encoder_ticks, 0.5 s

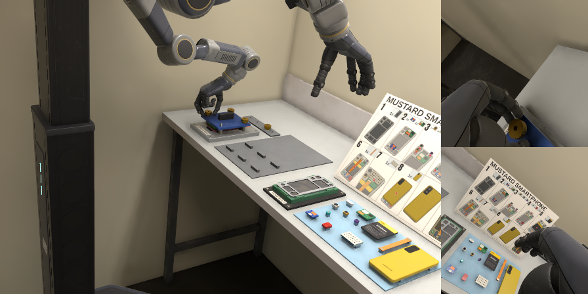R joints -6 102 87 118 -67 -100 -110, 355 -416 381, 0 0 -100, 100 0 0, 96, tips 15 -12 123, 21 106 124, 4 106 125, -13 107 122, -28 104 102. L joints -9 43 26 37 -35 -110 151, 464 264 60, 0 0 -100, 93 -37 0, 29, tips 15 -25 125, 24 -69 125, 7 -69 125, -10 -40 66, -22 -39 59. Torso joints 752. Base. Camera -397 -1120 679, 51 75 -42, 85 -51 10
1984,3210,3041,3392,1280,905,794,96,15,-12,123,21,106,124,4,106,125,-13,107,122,-28,104,102,1941,2536,2344,2465,1648,795,3768,29,15,-25,125,24,-69,125,7,-69,125,-10,-40,66,-22,-39,59,752,0,0,2048

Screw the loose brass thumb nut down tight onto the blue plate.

1985,3210,3041,3392,1280,904,794,96,15,-12,123,21,106,124,4,106,125,-13,107,122,-28,104,102,1925,2508,2320,2510,1642,797,3703,6,15,-32,124,24,-62,126,7,-64,125,-10,-40,66,-22,-39,59,752,0,0,2048
